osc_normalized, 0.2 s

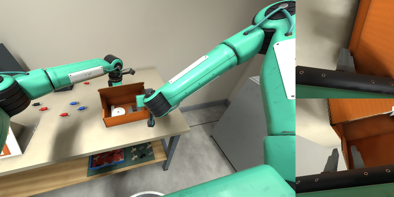R 561 -108 127, 81 3 -58, -2 100 3, 30. L 674 19 56, -1 1 -100, -100 -5 1, 0. Base. Camera 136 -20 527, 71 -17 -69, -23 -97 0

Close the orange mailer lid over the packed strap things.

[-0.013, 0.000, 0.004, 0.000, 0.000, 0.000, 0.45, 0.000, 0.000, 0.000, 0.000, 0.000, 0.000, 1.00, 0.000, 0.000, 0.000]
